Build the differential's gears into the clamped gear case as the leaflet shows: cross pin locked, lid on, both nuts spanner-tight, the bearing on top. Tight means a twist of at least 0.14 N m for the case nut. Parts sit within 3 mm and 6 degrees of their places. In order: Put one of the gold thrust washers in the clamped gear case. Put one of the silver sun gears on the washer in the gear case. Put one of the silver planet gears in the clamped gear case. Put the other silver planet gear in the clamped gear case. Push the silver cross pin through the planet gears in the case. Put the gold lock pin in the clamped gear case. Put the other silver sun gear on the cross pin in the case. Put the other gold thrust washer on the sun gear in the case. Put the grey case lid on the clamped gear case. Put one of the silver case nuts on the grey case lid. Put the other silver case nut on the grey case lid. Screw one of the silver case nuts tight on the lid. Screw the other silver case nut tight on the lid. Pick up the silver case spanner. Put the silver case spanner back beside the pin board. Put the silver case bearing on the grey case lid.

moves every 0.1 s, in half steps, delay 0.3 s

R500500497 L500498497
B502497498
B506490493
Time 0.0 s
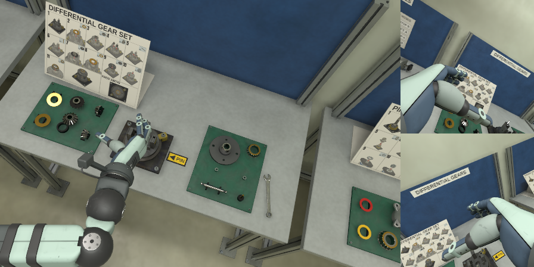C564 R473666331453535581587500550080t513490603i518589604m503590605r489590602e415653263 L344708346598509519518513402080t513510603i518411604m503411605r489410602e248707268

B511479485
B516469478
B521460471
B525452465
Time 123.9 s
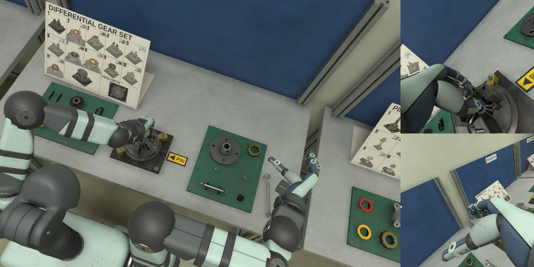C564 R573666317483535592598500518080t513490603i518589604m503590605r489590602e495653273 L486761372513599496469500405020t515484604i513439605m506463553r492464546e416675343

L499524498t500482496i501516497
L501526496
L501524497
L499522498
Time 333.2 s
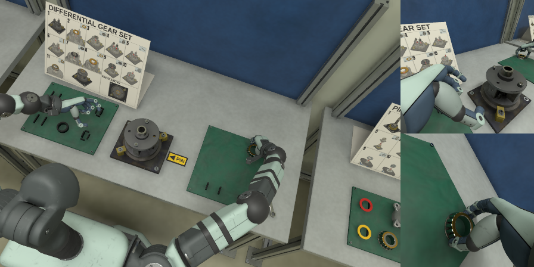C564 R592790376499600501496499600048t513508605i520568605m505568605r492535549e561711296 L438750380566567465453500412039t512496597i513425598m506464562r492466555e337712333

R497476497i498480496r500501499
R492470496
R489456497
R485438499
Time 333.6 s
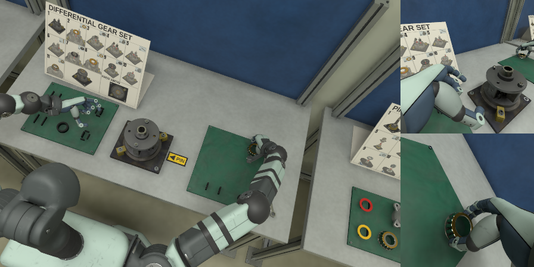C564 R591787376499600501496499600048t513508605i520568605m505568605r492535548e561708295 L438750380566567465453500412039t512496597i513425598m506464562r492466555e337712333

R472424499
R455420498e488444477
R435432496e485446475
R419450497
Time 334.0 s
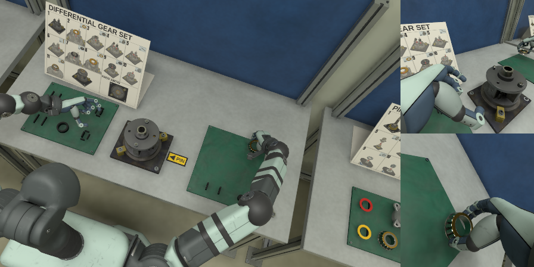C564 R588776376500600501496499600048t512508605i520568605m505568605r492536547e559699293 L439750380566567465453500412039t512496597i513425598m506464562r492466555e337712333

R409464499
R405472498
R405474498
R405472498
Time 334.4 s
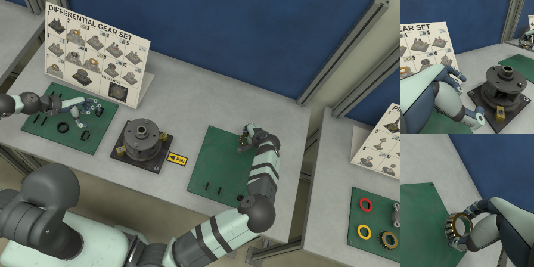C564 R570764375500600501496499600048t512508605i520568605m505568605r492536547e555688287 L438750380566567465453500412039t512496597i513425598m506464562r492466555e337713333

R403472499
R405474498
R405472498t504538489
R404472496
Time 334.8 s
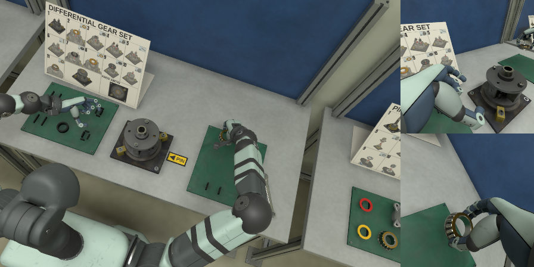C564 R549759375500600501496499600048t512508605i520568605m505568605r492536547e550679286 L438750380566567465453500412039t512496597i513425598m506464562r492466555e337712333

R406474495
R406474497
R406476497
R405480498e459480518
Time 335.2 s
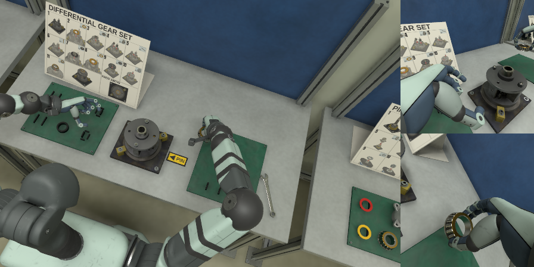C564 R529754374500600501496499600048t513508605i520568605m505568605r492536547e542672287 L438750380566567465453500412039t512496597i513425598m506464562r492466555e337712333

R405488498
R403494499
R402498497
R404500496
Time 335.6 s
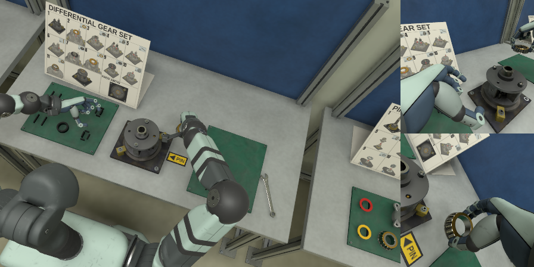C564 R511751374500600501496499600048t513508605i520568605m505568605r492536547e532667290 L438750380566567465453501412039t512496597i513425598m506464562r492466555e337712333

R410500496
R415502497
R432502497
R453500497
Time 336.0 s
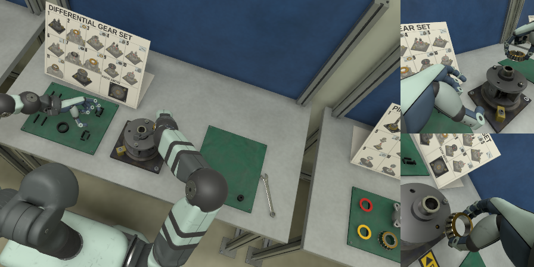C564 R488751374500600501496499600048t513508605i520568605m505568605r492536547e520664296 L438750380566566465453500412039t512496597i513425598m506464562r492466555e337712333

R472498497
R489498497
hold
hold
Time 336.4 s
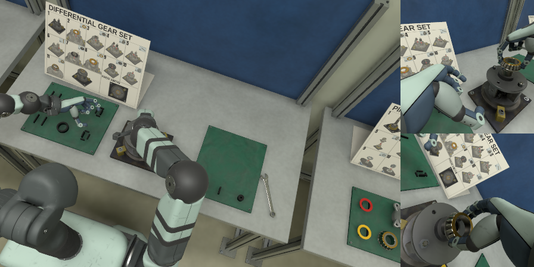C564 R479752374499600500496500600048t513508605i520568605m505568605r492536547e512664298 L438750380566566465453500412039t512496597i513425598m506464562r492466555e337712333

hold
hold
R503498497
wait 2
R503498497
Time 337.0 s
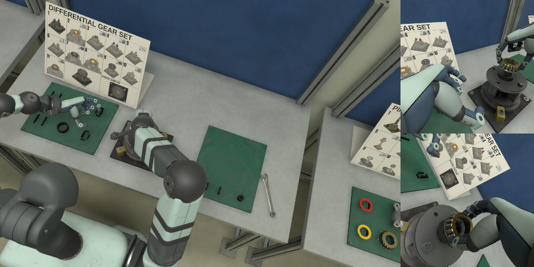C564 R478752374499600500496500600048t513508605i520568605m505568605r492536547e511664299 L438750380566566465453500412039t512496597i513425598m506464562r492466555e337712333

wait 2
R501502497501500502500
R501506497
R504506499501500504500
R504504499
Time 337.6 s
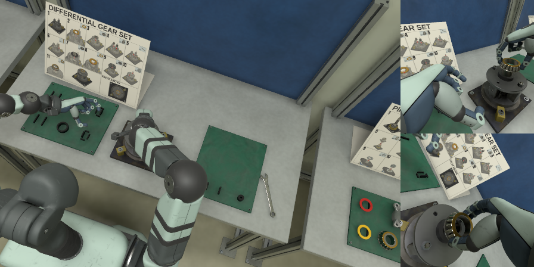C564 R479752374499600501496499600048t513508605i520568605m505568605r492536547e512664299 L438750380566566465453501412039t512496597i513425598m506464562r492466555e337712333

R501504497
R501504496
R501502496
R501502497
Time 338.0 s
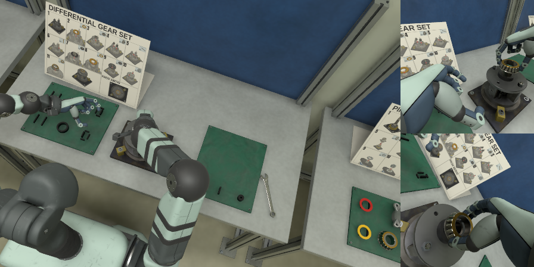C564 R479754374497600501496499600048t513508605i520568605m505568605r492536547e513665299 L438750380566566465453500412039t512496597i513425598m506464562r492466555e337712333

R501502497
R501502497
hold
R501500497
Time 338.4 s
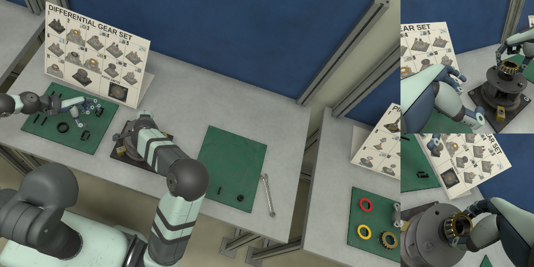C564 R479755374497600501496499600048t513508605i520568605m505568605r492536547e513665300 L438750380566566465453501412039t512496597i513425598m506464562r492466555e337712333

hold
hold
R501502497
R501508497
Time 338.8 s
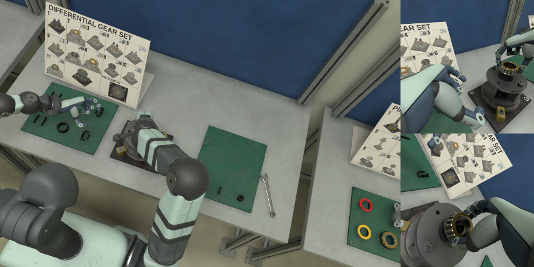C564 R479755374497600501496499600048t513508605i520568605m505568605r492536547e513665300 L438750380566566465453500412039t512496597i513425598m506464562r492466555e337712333

R501512496
R501512496
R501512497
R501510497
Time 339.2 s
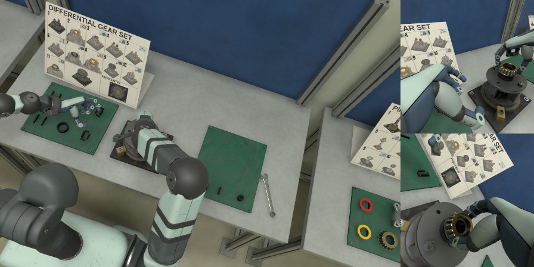C564 R479757374497600501496499600048t513508605i520568605m505568605r492536547e513666301 L438750380566566465453500412039t512496597i513425598m506464562r492466555e337712333

R501506497t505537490m499480494
hold
hold
hold
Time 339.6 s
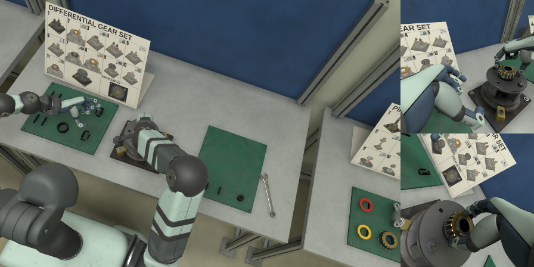C564 R479759374497600501496499600048t513508605i520568605m505568605r492536547e513667302 L438750380566567465453501412039t512496597i513425598m506464562r492466555e337712333

hold
Rt501520498i499490499m500490498
Rt499500500i501500500m500500501
Rt500499500i500501500m500501500
hold
Rt500501500i500501500m500501500
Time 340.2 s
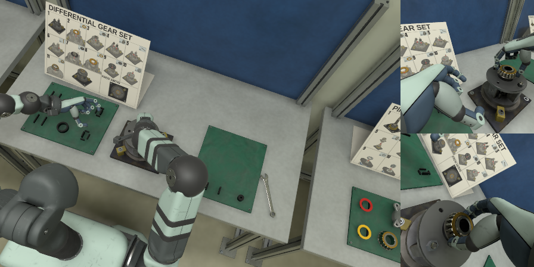C564 R479759374497600501496499600049t514506605i520569605m504568606r492536547e513667303 L438750380566566465453501412039t512496597i513425598m506464562r492466555e337712333

Rt501500500i500501500m500501500
Rt500496500i500505500m500505500
Rt499493499i500509500m501509499r500499504
Rt499492499i500511500m501511499
Rt499494500i500509500m501509500r500499504
Rt499497500i500504500m500504500r500499504
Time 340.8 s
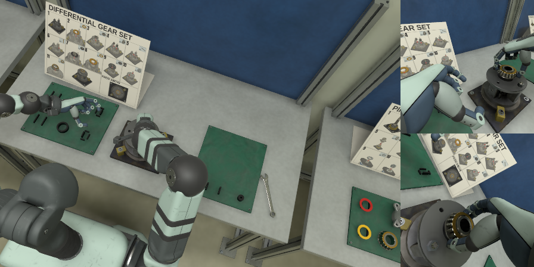C564 R479759374497600501496499600057t514503605i520573605m504573606r492536547e513667303 L438750380566566465453500412039t512496597i513425598m506464562r492466555e337712333

Ri500499500r500499504
Rt500501500m500499500
Rt500501500
R501492497r500500501
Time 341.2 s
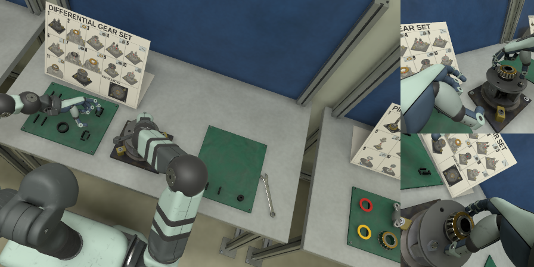C564 R479759374497600501496499600074t513496604i520583606m505582605r492534554e513667303 L438750380566566465453501412039t512496597i513425598m506464562r492466555e337712333

R501480497
R501470497
R501464496
R508454493501498502500
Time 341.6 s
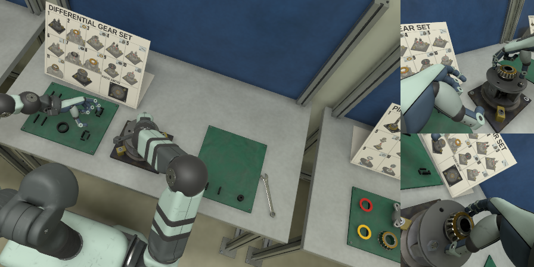C564 R479758374497600501496499600072t513497604i520581606m505582605r492534555e513666302 L438750380566566465453500412039t512496597i513425598m506464562r492466555e337712333

R520438491503496503500
R544442481508494506500
R575464467513490508500e590502441
R596482460515488512500
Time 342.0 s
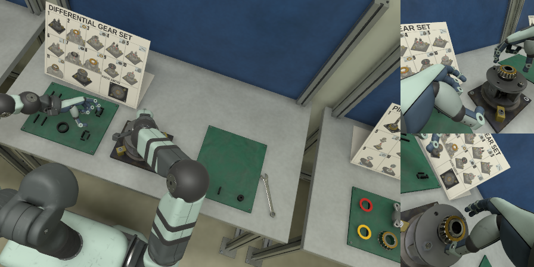C564 R480748374496600502494498600071t513497604i520582605m505582605r492534555e515663295 L438750380566566465453501412039t512496597i513425598m506464562r492466555e337712333

R604488457515486514500
R602490458517486513500
R596490460517486513500
R585492463515488512500
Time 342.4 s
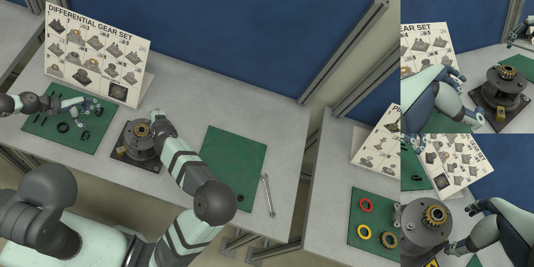C564 R499742367488599511487487598071t513497604i520582605m505582605r492534555e537666280 L438750380566567465453501412039t512496597i513425598m506464562r492466555e337712333

R568494469511490509500
R542496480508494506500
R518498492
hold
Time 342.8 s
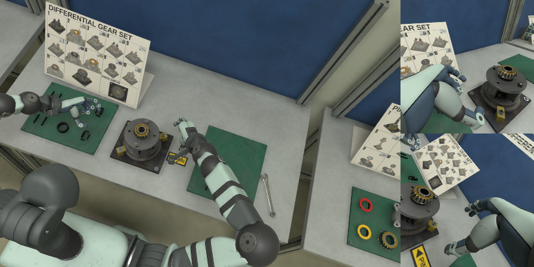C564 R517740360478595521480475595071t513497604i520582605m505582605r492534555e555678263 L438750379566567465453501412039t512496597i513425598m506464562r492466555e337712333

hold
R499498498
hold
hold
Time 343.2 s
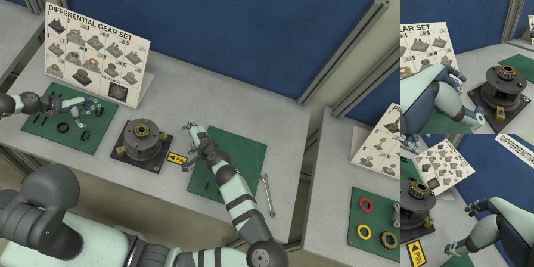C564 R519740359477595522479473594071t513497604i520582605m505582605r492534555e557680261 L438750380566567465453500412039t512496597i513425598m506464562r492466555e337712333

hold
hold
hold
hold
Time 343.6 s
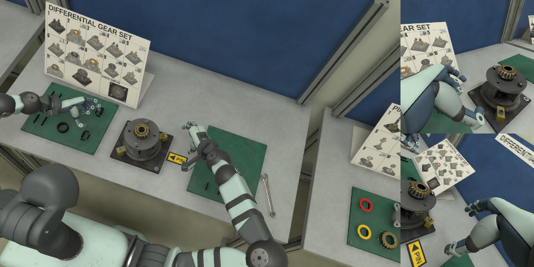C564 R519740359477595522479473594071t513497604i520582605m505582605r492534555e557680261 L438750380566567465453500412039t512496597i513425598m506464562r492466555e337712333

hold
hold
hold
hold
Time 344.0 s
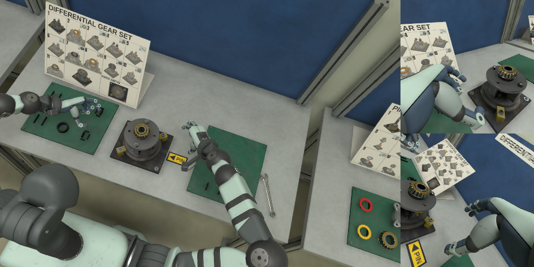C564 R519740359477595522479473594071t513497604i520582605m505582605r492534555e557680261 L438750380566567465453500412039t512496597i513425598m506464562r492466555e337712333

hold
hold
hold
hold
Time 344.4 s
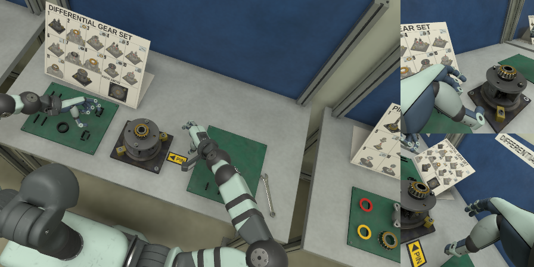C564 R519740359477595522479473594071t513497604i520582605m505582605r492534555e557680261 L438750380566567465453500412039t512496597i513425598m506464562r492466555e337712333

done
